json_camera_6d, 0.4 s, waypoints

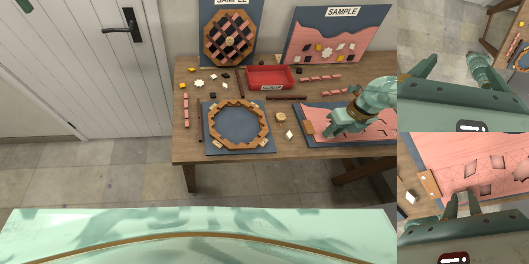R 468 4 625, 0 50 87, 100 -4 2, 23. L -414 -260 362, 0 50 87, 100 0 0, 110. Base. Head 0 60. Camera 584, 0 -50 -87
{"right": {"position": [0.468, 0.004, 0.625], "rotation": [-0.048, -0.864, 0.500, 0.999, -0.042, 0.022], "gripper": 0.023}, "left": {"position": [-0.414, -0.260, 0.362], "rotation": [0.000, -0.867, 0.499, 1.000, -0.001, -0.001], "gripper": 0.110}, "base": [0.000, 0.000, 0.000], "head": [0.000, 1.051]}

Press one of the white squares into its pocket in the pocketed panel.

{"right": {"position": [0.468, 0.008, 0.633], "rotation": [-0.049, -0.863, 0.503, 0.999, -0.042, 0.025], "gripper": 0.000}, "left": {"position": [-0.413, -0.261, 0.362], "rotation": [0.000, -0.866, 0.500, 1.000, 0.000, 0.000], "gripper": 0.110}, "base": [0.000, 0.000, 0.000], "head": [0.000, 1.051]}
